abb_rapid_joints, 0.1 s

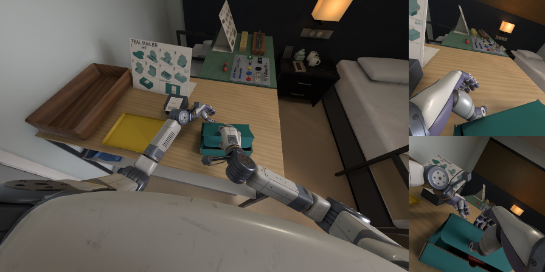R joints 25 28 -70 125 -24 -72 73, 456 6 1017, 45 22 -87, 87 13 48, 40, tips 14 19 124, 21 72 125, 4 74 126, -12 73 122, -28 71 109. L joints 18 13 -18 85 42 -44 35, 625 64 949, 11 -76 -64, -99 -15 0, 50, tips 16 -15 124, 21 -80 125, 4 -80 125, -13 -81 122, -27 -83 109. Torso joints 845. Base. Head 11 57. Camera 118 14 1543, 53 11 -84, 20 -98 0
T_ROB_R: MoveAbsJ [25.3,28.4,-69.8,125.3,-24.0,-72.0,72.8], vmax, fine, tool0;
T_ROB_R: g_MoveTo 39.6;
T_ROB_R: Set_thumb [14.4,18.7,124.4];
T_ROB_R: Set_index [20.9,72.3,125.1];
T_ROB_R: Set_middle [4.1,74.3,125.8];
T_ROB_R: Set_ring [-12.5,72.9,121.6];
T_ROB_R: Set_little [-27.7,71.2,109.1];
T_ROB_L: MoveAbsJ [18.0,12.6,-18.4,85.2,42.1,-44.0,34.5], vmax, fine, tool0;
T_ROB_L: g_MoveTo 50.0;
T_ROB_L: Set_thumb [15.5,-15.3,124.4];
T_ROB_L: Set_index [20.6,-80.2,125.2];
T_ROB_L: Set_middle [4.0,-80.4,125.4];
T_ROB_L: Set_ring [-12.8,-80.9,121.9];
T_ROB_L: Set_little [-27.3,-82.7,109.5];
Set_torso [845.0];
Set_base [0.0,0.0,0.0];
Set_head [11.4,57.4];

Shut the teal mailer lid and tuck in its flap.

T_ROB_R: MoveAbsJ [22.4,29.0,-71.0,123.5,-32.8,-68.2,76.8], vmax, fine, tool0;
T_ROB_R: g_MoveTo 24.5;
T_ROB_R: Set_thumb [15.4,22.7,124.4];
T_ROB_R: Set_index [21.1,71.7,125.1];
T_ROB_R: Set_middle [4.1,72.3,124.8];
T_ROB_R: Set_ring [-12.4,72.4,121.6];
T_ROB_R: Set_little [-27.7,75.2,109.1];
T_ROB_L: MoveAbsJ [17.6,12.5,-18.5,85.4,42.0,-43.6,34.3], vmax, fine, tool0;
T_ROB_L: g_MoveTo 55.5;
T_ROB_L: Set_thumb [13.7,-10.0,124.3];
T_ROB_L: Set_index [20.6,-80.3,125.2];
T_ROB_L: Set_middle [4.0,-80.8,125.4];
T_ROB_L: Set_ring [-12.9,-81.4,121.9];
T_ROB_L: Set_little [-28.0,-83.0,109.0];
Set_base [0.0,-0.1,0.0];
